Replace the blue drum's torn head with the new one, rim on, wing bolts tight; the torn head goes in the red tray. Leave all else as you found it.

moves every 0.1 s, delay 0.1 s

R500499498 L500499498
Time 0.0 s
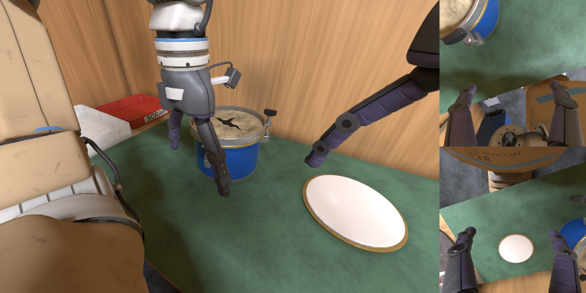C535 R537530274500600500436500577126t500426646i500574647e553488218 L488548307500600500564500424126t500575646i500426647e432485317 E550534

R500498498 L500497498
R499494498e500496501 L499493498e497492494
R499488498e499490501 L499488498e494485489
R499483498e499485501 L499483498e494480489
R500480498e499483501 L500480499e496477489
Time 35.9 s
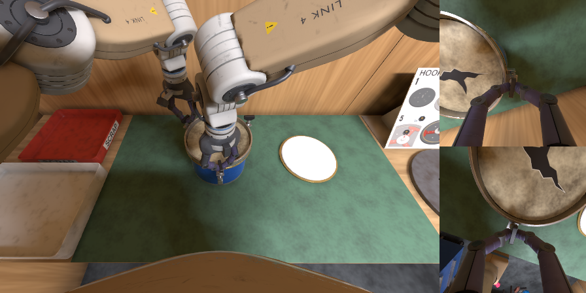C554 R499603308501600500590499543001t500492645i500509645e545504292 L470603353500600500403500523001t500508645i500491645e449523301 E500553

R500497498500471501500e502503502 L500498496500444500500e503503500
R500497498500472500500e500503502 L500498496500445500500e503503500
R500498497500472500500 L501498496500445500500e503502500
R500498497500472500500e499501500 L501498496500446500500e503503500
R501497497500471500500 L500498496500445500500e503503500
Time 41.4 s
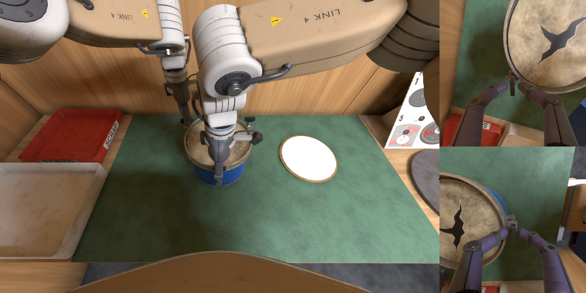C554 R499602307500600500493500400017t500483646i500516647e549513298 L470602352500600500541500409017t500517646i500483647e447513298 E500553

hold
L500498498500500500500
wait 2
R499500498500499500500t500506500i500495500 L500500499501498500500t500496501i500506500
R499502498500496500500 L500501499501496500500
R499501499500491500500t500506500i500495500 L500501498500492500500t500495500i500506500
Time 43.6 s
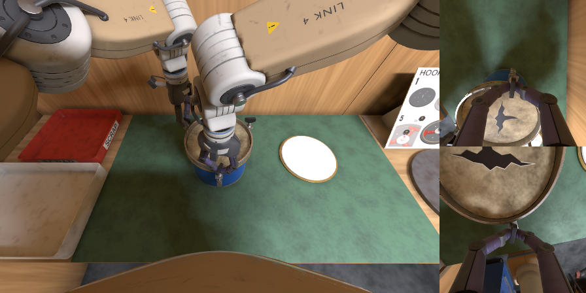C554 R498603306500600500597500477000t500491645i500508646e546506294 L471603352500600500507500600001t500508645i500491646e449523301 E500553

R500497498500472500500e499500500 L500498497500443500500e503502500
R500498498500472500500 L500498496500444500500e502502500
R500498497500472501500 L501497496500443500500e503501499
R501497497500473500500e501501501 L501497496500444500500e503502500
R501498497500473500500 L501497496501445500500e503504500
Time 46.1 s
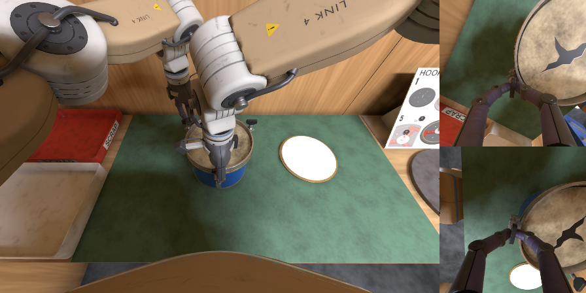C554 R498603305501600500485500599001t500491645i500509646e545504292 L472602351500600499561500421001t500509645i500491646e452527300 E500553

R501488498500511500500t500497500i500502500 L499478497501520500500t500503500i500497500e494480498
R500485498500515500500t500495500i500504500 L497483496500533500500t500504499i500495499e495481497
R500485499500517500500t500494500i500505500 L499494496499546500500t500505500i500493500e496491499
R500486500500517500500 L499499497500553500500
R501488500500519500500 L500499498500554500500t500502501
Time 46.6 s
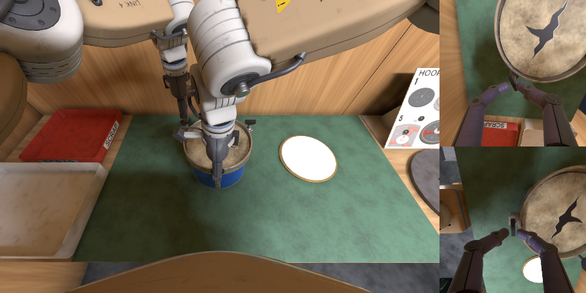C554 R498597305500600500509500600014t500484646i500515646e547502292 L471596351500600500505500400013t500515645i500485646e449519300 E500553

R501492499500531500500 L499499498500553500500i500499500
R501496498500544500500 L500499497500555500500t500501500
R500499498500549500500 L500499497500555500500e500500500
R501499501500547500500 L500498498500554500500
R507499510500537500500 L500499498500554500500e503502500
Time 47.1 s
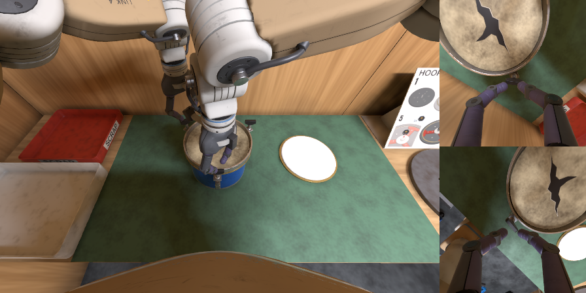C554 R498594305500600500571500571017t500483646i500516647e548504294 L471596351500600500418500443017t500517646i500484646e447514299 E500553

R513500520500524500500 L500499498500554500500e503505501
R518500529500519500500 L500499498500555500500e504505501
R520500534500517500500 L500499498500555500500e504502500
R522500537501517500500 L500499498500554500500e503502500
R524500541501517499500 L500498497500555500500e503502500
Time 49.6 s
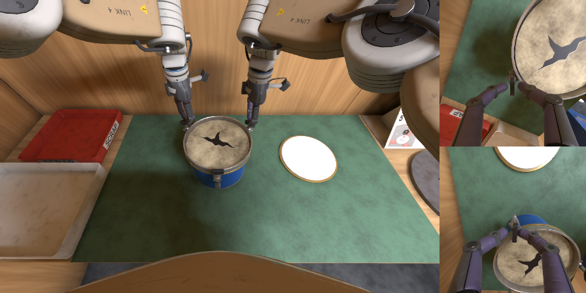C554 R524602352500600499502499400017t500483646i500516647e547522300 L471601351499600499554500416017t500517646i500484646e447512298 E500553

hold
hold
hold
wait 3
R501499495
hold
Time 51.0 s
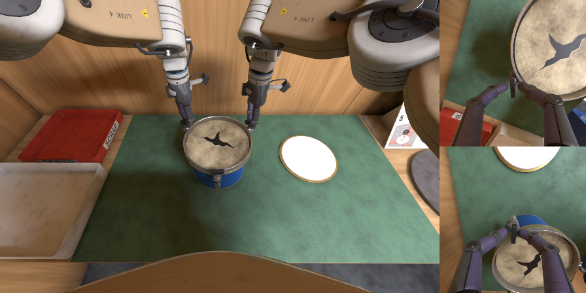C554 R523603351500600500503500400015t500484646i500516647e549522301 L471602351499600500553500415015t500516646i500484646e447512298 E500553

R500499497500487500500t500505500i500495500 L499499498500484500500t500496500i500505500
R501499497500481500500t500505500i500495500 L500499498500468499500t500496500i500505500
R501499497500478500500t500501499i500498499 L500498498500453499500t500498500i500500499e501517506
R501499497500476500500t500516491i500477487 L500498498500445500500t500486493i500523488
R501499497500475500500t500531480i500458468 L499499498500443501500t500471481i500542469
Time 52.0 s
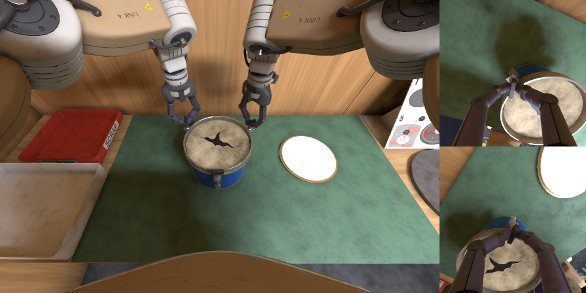C554 R524603350500600499570499428002t500491645i500509646e550518300 L471602351500600499588500548001t500509644i500491645e447522301 E500553

R500497497501475500500 L499497496500444500500e502501500
R500497498501476501500e498504501 L500498496500444500500e503501499
R501498498500475501500 L500498497501443500500e503501499
R501498498500475500500 L500498497501443500500e503504500
R500497497500475500500e496503500 L500498497500443500500e504504500
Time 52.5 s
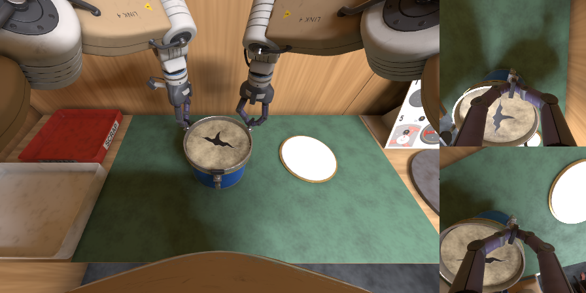C554 R524603350500600500594500466001t500491644i500509645e550518300 L470602350500600500504500600001t500509644i500491645e446521301 E500553

R500497498500476501500 L500498496500444500500e505502499
R500498498500476501500e498505501 L500497496500443500500e504503499
R500497497500475500500 L500497497500444500500e503502500
R500497498500475501500e497504501 L500498497500443500500e504503499
R500497498500476501500 L500498497501444500500e505503499
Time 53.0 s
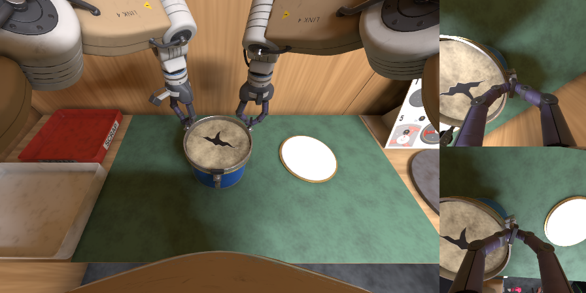C554 R524603350501600500599499512000t500491644i500508645e549518300 L470602350500600500415500553001t500509644i500491645e446522301 E500553

R500498497500476501500 L500498497501444500500e505503499
R500497497500476501500 L500497497500444500500e504503500
R500497497500476501500 L500497497500444500500e505501499
R500497497500475500500 L499497497500443500500e503502500
R499497497500475500500 L499498496501444500500e503504500
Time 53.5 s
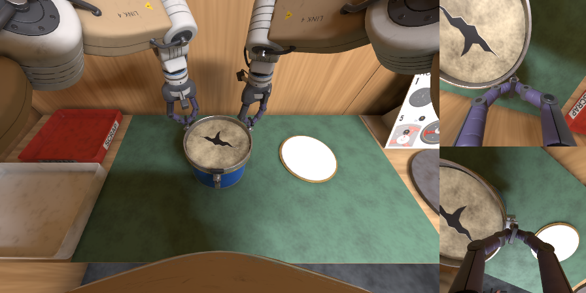C554 R524603350500600500584500555000t500491644i500508645e550516299 L471602351500600500412500452001t500509644i500491645e447522301 E500553

R499498497500476500500 L499498496500444500500e504504500
R500498497499476501500 L499498496500444500500e506503499
R500498497499476501500 L499498497500444500500e505504500
R500498497500477500500 L499498497500444500500
R500497497500482500500 L499497496500447500500e508509500
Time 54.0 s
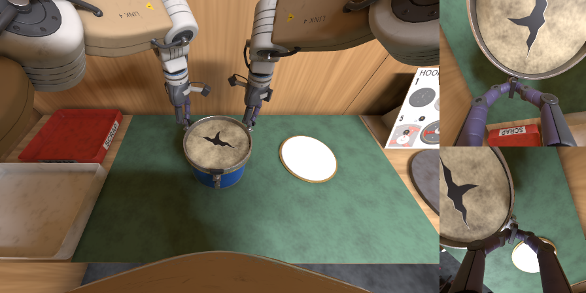C554 R524603350500600500551500586001t500491644i500508645e550513298 L471602350500600500497500400001t500509644i500491645e447522301 E500553

R500497498500488500500 L500497496501452500500
R500498498500494500500 L499498496501469500500
R500498498 L499498496500486500500
hold
hold
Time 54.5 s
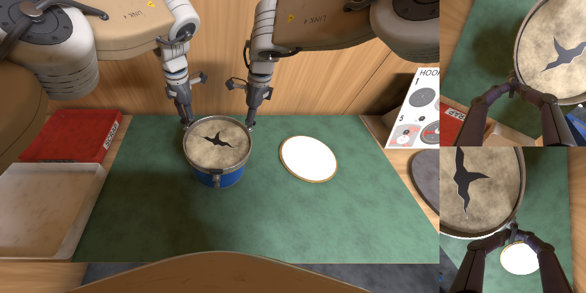C554 R524603350501600500533500594001t500491645i500508645e550513298 L471602351500600500561500421001t500509644i500491645e450525301 E500553

R500497497500504500500t500529481i500459469 L499497495500504500500t500472482i500542469
R500495497500509500500t500511495i500483492 L499495495500509500500t500490495i500517492
R500486498500514501500t500499500i500501500 L499486496500514499500t500501500i500499500
R499478499500520501500t500497500i500503500 L498479496500520499500t500503500i500497500
R500482499500534500500t500496499i500503499 L498482496500534500500t500503500i500496500e497483497
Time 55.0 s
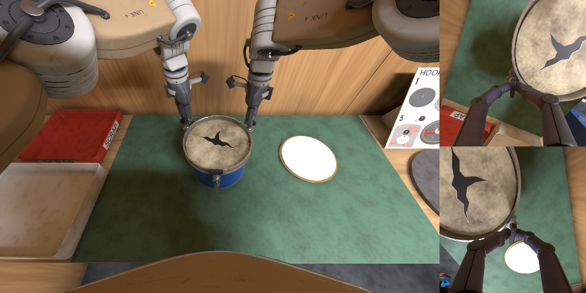C554 R524601350500600500543500590004t500490645i500510646e550512298 L471600351500600500551500414004t500511645i500490646e450524300 E500553

R501493498499547500500t500497500i500503500 L498494496500547501500i500496500
R501499499500554500500t500497501i500504501e494519505 L498499497500553500500t500503500
R501500498500555500500t500497501 L499500498500553500500t500503501i500497501
R500499497500555500500i500503501 L499499497500554500500t500503501
R501499497500555499500i500502500 L500498497500554500500e500497499
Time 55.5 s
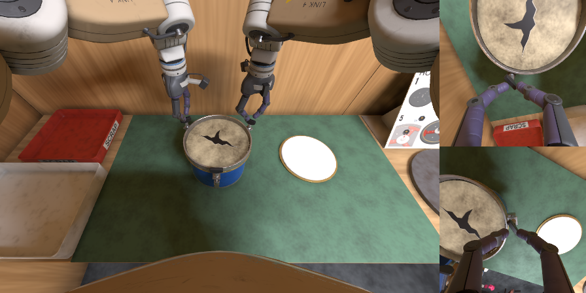C554 R523597350499600500596501527013t500485645i500515646e549516299 L470596351500600500471500404013t500515645i500485646e447515299 E500553

R501499496499555499500e491511501 L500498497500555500500i500499500
R501499497500555500500e495505500 L499499498500555500500e503504501
R501499497500555500500e497503500 L499499498500555500500
R501500497500554500500e497504500 L500499498499554500500e503505501
R501499497500555500500e497503500 L500499497500555500500e505506501
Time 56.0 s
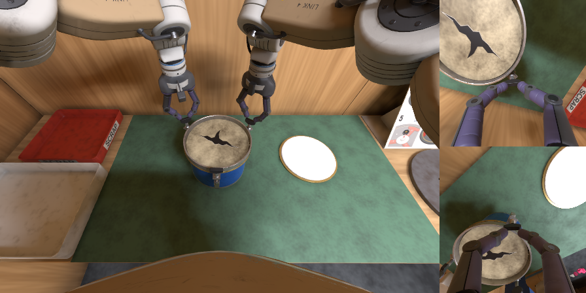C554 R523597351499600500574500432016t500484646i500516646e548519300 L470596351500600500403500474017t500517646i500484647e445513299 E500553

R501499497500555500500e497502500 L500499497500554500500e502507501
R501499497500556500500e498503500 L499499498500555500500
R501499496500554500500e497502500 L499499498500554500500e504501499
R501499496500555500500e497502500 L500498497500554501500e504504500
R501499497500555500500e496503500 L500499497500554500500e503506501
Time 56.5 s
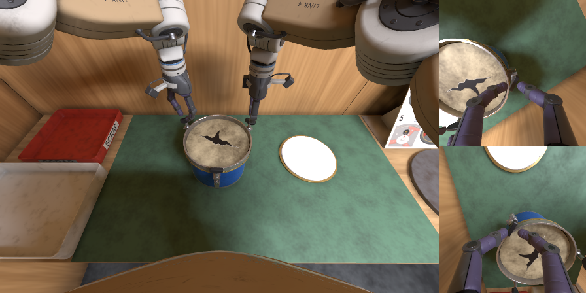C554 R523597350500600500480500402016t500484646i500516646e548519300 L470596351501600500428501569017t500517646i500484647e446513299 E500553

R501499497500555500500e498502500 L500499498500555500500
R500499497500554500500e497502500 L499499498500554500500e502503500
R501498497500556500500e496503500 L499498497500555500500e503505501
R501499497500556500500e497503500 L500499498500556500500e503506501
R501499497500555500500e497503500 L500499498501555500500e504503500
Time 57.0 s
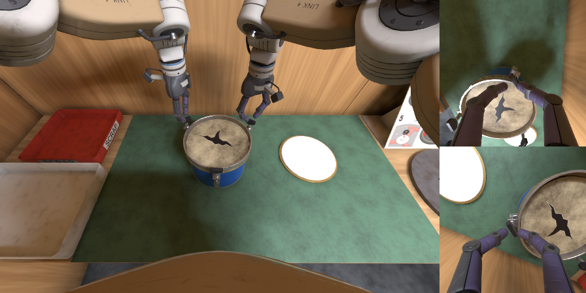C554 R523597350500600500406500466016t500484646i500516646e548519300 L470596350500600499520501598017t500517646i500484647e446514299 E500553

R501499497500556500500e497504500 L500499498501555500500e503503500
R501499497500555500500e497503500 L499498498500554500500e503503500
R501499497500555500500e497502500 L499499497500554500500e503504501
R501499497500555500500e497503500 L500499498500554500500e503504501
R500499497501555500500e497503500 L500499498500555500500e504503500
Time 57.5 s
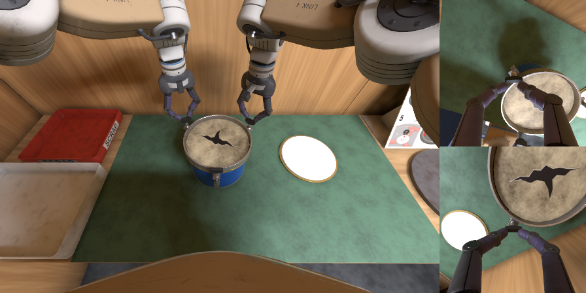C554 R524597350500600500423500563016t500484646i500516646e547519300 L470596351500600500594500534017t500517646i500484647e446513299 E500553

R500499497501556500500e497504500 L500499498500556500500
R501499497500555500500e495506500 L500499497500555500500
R501499497500554500500e494507500 L499498498500554500500
R501500497500553500500 L499500498500552500500
R501508497500539500500 L500507498500538500500
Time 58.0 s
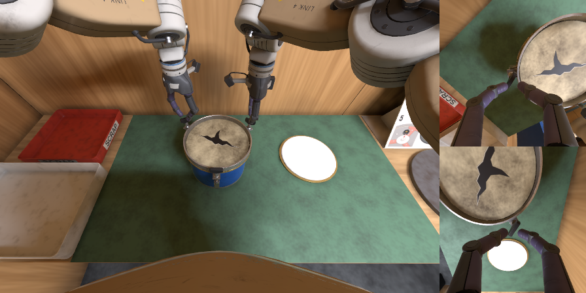C554 R523597350501600500514500599016t500484646i500516646e546520300 L470596350500600499578500437017t500517646i500484647e446510297 E500553

R501515497500525500500 L500515498500524500500
R501513497501512500500 L500512499500512499500
R501506497501505500500 L500505499501505499500
hold
L500499497500500500500
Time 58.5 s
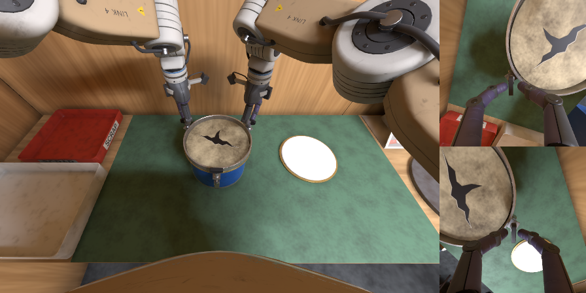C554 R523602351500600500554500584017t500484646i500516646e545526300 L470601350500600500545500411017t500517646i500483647e446511298 E500553

L499498498
hold
hold
L500499498
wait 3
R502500496500498500500t500504500i500496500 L500500500500498500500t500495500i500505500
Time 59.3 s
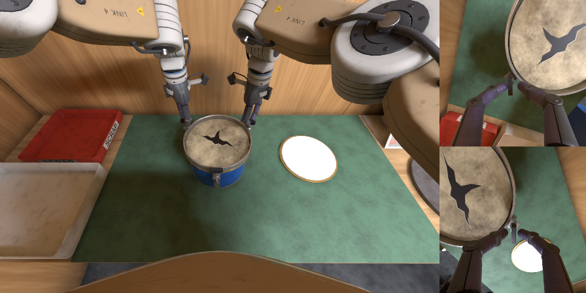C554 R523602351500600500554500584017t500484646i500516646e545526300 L470601350500600500545500411017t500517646i500483647e446511298 E500553

R502501497500496500500 L500501502500496500500
R502501497500492500500t500504500i500496500 L501500501500492500500t500495500i500505500
R502500497500485500500t500504500i500495500 L500499499500487500500t500495500i500506500
R501499496500469500500t500504500 L500498498501479500500t500495500i500506500
R501498496500453500500t500499500i500495500e509488501 L500498498501473500500t500493497i500512495
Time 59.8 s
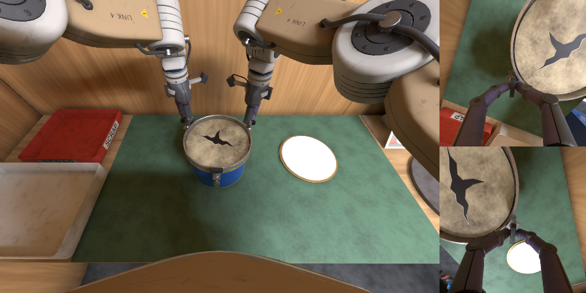C554 R524603351501600500542500591007t500488646i500512646e545526300 L470602351500600499555499417006t500511646i500488647e447514298 E500553

R501498497500446500500t500507497i500488495e509486500 L500499498500471500500t500477486i500534478
R501499497500445501500t500523487i500465478 L500499498500471500500t500465474i500548457
R501499497500445501500t500536475i500451457 L500498498500470500500t500463470i500551451
R501498497500444500500t500536472i500449451e500499500 L499498498500470500500t500463471
R500498497500445500500t500535473i500449452 L499497498500471500500i500551452e507513502
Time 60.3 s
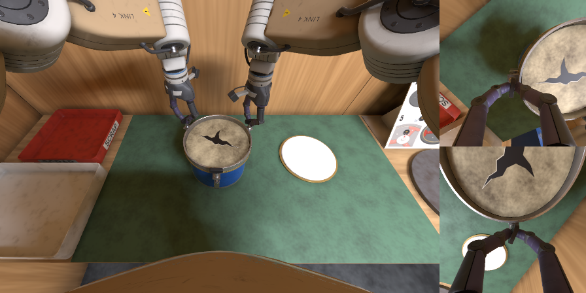C554 R524603351500600500450500586002t500492644i500510646e550518300 L471602351500600500590500457001t500508645i500491646e446516299 E500553

R500498497500444500500t500535473i500452455e496504500 L499497498500470500500t500464472
R501498496500444499500e494506500 L500498497500470500500
R501498496500444499500e494506500 L500498497500470500500
R500498496500445499500e495504500 L499497496500471500500
R500498497500445499500e494502499 L499498496500471500500
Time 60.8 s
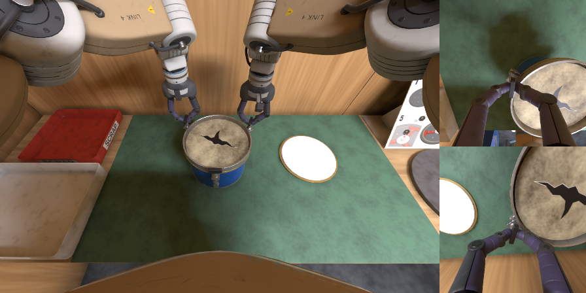C554 R524603350499600501400499501000t500492644i500508645e551518300 L471602352500600500599500511001t500508645i500491646e448521300 E500553

R500498497500445499500e494503499 L499498497500471500500e505506501
R501498497500445499500e494506500 L499498496500471500500
R501498497500444499500e495505500 L499498496500470500500e503503500
R501498497500445500500e496503500 L499498496500471500500e502502500
R501498497501443500500e497503500 L498498496501470500500e502502499
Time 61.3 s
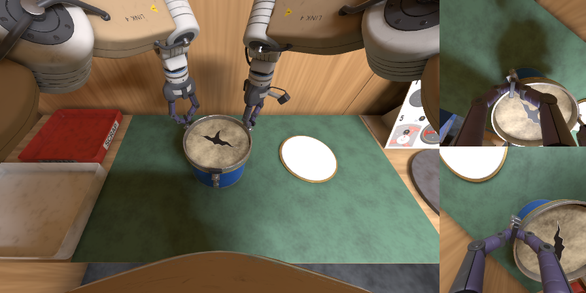C554 R524603350499600500447499415000t500492644i500508645e550518300 L471602352500600499579500561001t500508645i500491646e449523300 E500553

R501498498501444500500 L498498496501470500500e501503500
R502498498501445500500e496503500 L498498497500471500500e502502500
R502498498501445500500e497506501 L499498497500471500500
R503498498501444500500e497504500 L499498497500470500500e503503500
R503498498501445500500e498502500 L499498496500470500500
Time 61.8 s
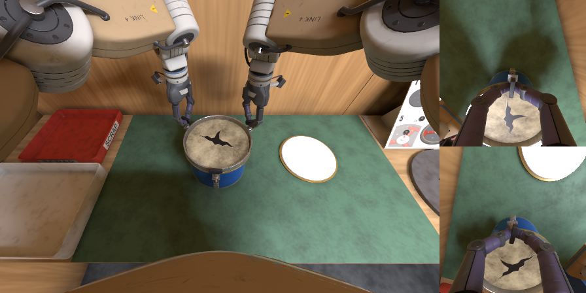C554 R523603350499600499547500412000t500492644i500509645e550519300 L471602352500600500535500594001t500508645i500491646e449523300 E500553

R502498499501444500500e497502500 L499498496500470500500e501501500
R502498499501444500500e497502500 L500498497501470500500
R502497498501445500500e497503500 L499498497501471500500e501502500
R502497498500444500500e497504500 L500498497500471500500e502501500
R502498499500445500500 L500498497500471500500
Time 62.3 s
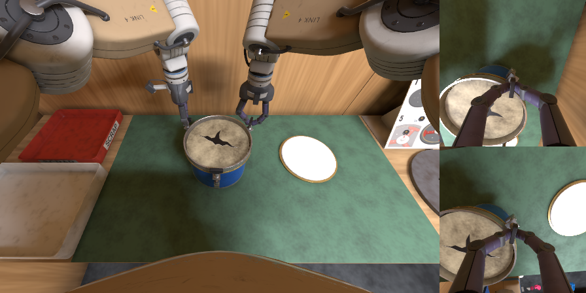C554 R524603350500600500600500495001t500492644i500509645e550518300 L471602352500600500480500598000t500508645i500490646e449523301 E500553

R501498499500443500500e498497499 L499498497500470500500e502503500
R501497498500445500500 L499499497500470500500
R501497498500446501500 L499499497500471500500e501501500
R500498498500459501500 L500499496500478500500
R500498498500474500500 L499498497501487500500
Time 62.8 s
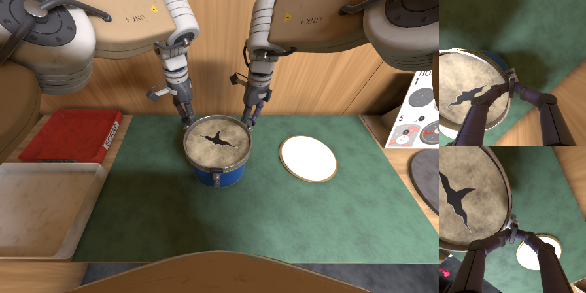C554 R524603350501600500556500583001t500492644i500509645e550515299 L471602352500600499432500573000t500507644i500490646e449523300 E500553

R500497498500486500500 L499499497501493500500
R500498498500494500500 L499500497500497500500e501500500
Le501500500
L499498497
hold
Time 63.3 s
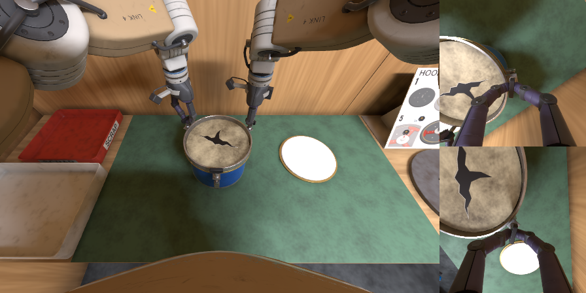C554 R524603350501600500532500595001t500492644i500509645e549513298 L471602352500600500423500564000t500507644i500490646e448522300 E500553

hold
hold
hold
R499497498 L498499496t500465474i500551451
R499497499
R499497499 L498499496
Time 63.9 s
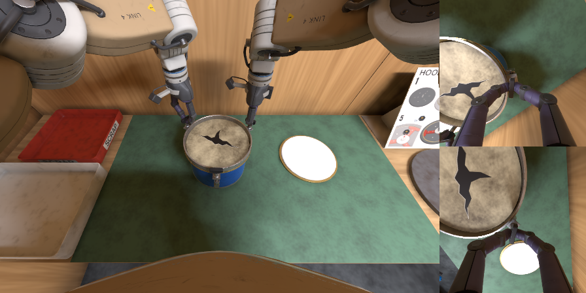C554 R524603351501600500533500594001t500492644i500509645e549513298 L470602352500600500423500564000t500507644i500490646e448521300 E500553

R499497498
hold
hold
R500496498500504501500t500522487i500467479 Lt500478488i500535478
R500494498500509501500t500502499i500496499 L499498497t500498499i500504499
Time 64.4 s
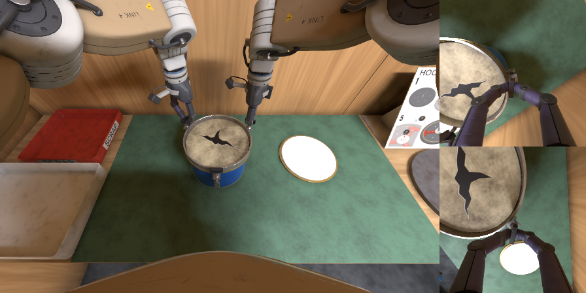C554 R524603351501600500533500594001t500492644i500509645e549514298 L470602351500600500423500564000t500508645i500490646e447521300 E500553

R500486498500514500500t500498500i500501500 Lt500502500i500499500
R500479498500520500500t500497500i500503500 L499498497t500503500i500497500
R500484498500533500500t500497499i500502499 L499494496500505500500t500505500i500495499
R501494498499547500500t500497500i500504500 L499491497500510500500t500507500i500495499
R501499498499553500500t500497501e492520505 L500489497500514500500t500505501
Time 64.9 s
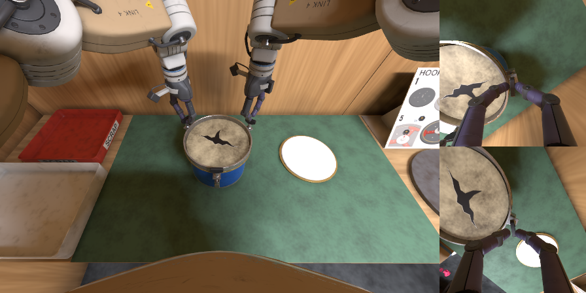C554 R523596351500600500570500571008t500487644i500512646e550512298 L470600352500600500426500567011t500513645i500486646e447520300 E500553

R501500498500554499500t500497502i500503501 L500488498500517500500i500499500
R501500497500554499500t500497501 L499487497500518500500
R500499497500555500500 L499488497500520500500
R501499496500555500500t500499500i500501500e495507500 L499492498500531500500
R501499496500554499500i500501500e498502500 L500497497500543500500
